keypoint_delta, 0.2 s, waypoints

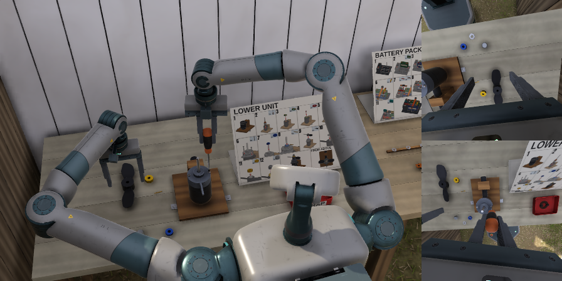R -45 1121 1148, -1 100 -1, 100 0 -3, 29. L -327 1259 1100, 0 100 0, -98 0 -18, 98. Camera 2287, -2 70 71, 100 3 0

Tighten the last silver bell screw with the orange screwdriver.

R497502499534500512470500492 L500500500
